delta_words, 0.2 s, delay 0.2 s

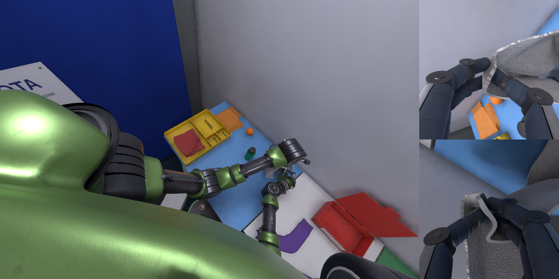R 464 837 261, 43 56 70, -89 39 24, 0, tips 0 -8 145, 12 5 147, -12 5 148. L 410 646 316, 54 55 63, -13 80 -59, 0, tips 0 6 145, 12 -6 147, -12 -8 143. Base. Camera 933, 0 87 50, 100 0 0

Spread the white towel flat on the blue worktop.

R right 11 up 29 away 4 tipnear 4 ccw 9 tipright 4 open 1t500523486i500481490m500479489 L left 7 up 14 away 4 tipnear 1 ccw 1 tipright 5t500482490i500519490m500510496 B500500500
